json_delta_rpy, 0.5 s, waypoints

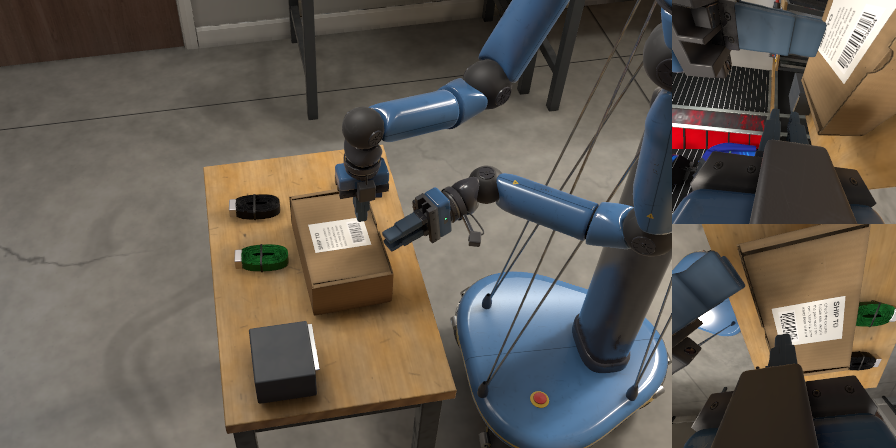R 537 59 144, 1 0 -100, 99 11 1, 0. L 489 144 154, 90 41 -13, -14 -2 -99, 14. Base. Camera 687 1154 1351, -6 -66 -75, -99 11 -1

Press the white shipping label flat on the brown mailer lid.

{"right": {"position": {"x": -12.5, "y": -50.6, "z": 34.3}, "rotation": {"roll": 1.2, "pitch": -12.8, "yaw": -0.2}, "grip": 0.39}, "left": {"position": {"x": -1.9, "y": 12.1, "z": 24.5}, "grip": 0.71}, "base": {"forward": 0.0, "left": -0.2, "turn_left": 0.0}}
